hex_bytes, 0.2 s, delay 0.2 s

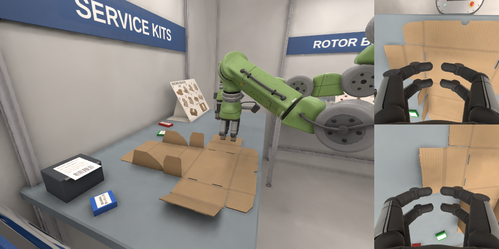R 168 245 803, -9 98 -19, -38 -21 -90, 13, tips 18 -15 131, 18 14 131, -18 15 131, -18 -14 131. L 156 245 595, 7 98 19, -38 20 -90, 14, tips 18 15 131, 18 -15 131, -18 -14 131, -18 15 130. Base. Camera 1207, 0 31 95, 100 2 0

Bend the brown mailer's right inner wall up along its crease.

8148037F38007F97FFE468008008008008008008008008008008008008167FC7F58007F9801E4B800800800800800800800800800800800800807801800
